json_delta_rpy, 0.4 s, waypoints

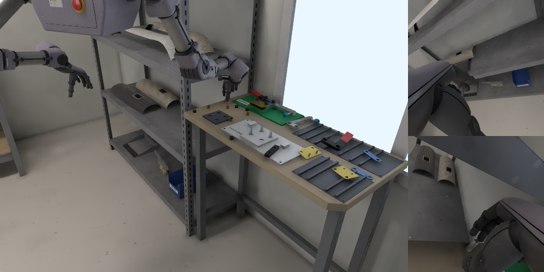R 607 -247 19, 8 14 -99, 86 49 13, 34, tips 14 22 125, 23 72 126, 5 71 125, -11 40 66, -27 38 59. L 180 300 116, 0 0 -100, -100 0 0, 96, tips 15 12 123, 26 -105 124, 5 -106 125, -16 -106 122, -40 -102 103. Base. Camera -802 -764 628, 79 36 -49, 41 -91 0

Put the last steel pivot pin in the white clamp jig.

{"right": {"position": {"x": 1.3, "y": 3.4, "z": -5.2}, "rotation": {"roll": 0.0, "pitch": 0.0, "yaw": 0.2}, "thumb": {"thumb_x": 0.1, "thumb_y": 0.3, "thumb_z": 0.0}, "index": {"index_x": -0.2, "index_y": 0.1, "index_z": 0.0}, "middle": {"middle_x": 0.0, "middle_y": -0.1, "middle_z": 0.7}, "ring": {"ring_x": 0.0, "ring_y": 0.0, "ring_z": 0.1}, "little": {"little_x": -0.1, "little_y": 0.0, "little_z": 0.1}}, "left": {"position": {"x": -0.3, "y": 0.0, "z": 0.0}}, "base": {"forward": 0.0, "left": -0.1, "turn_left": 0.0}}
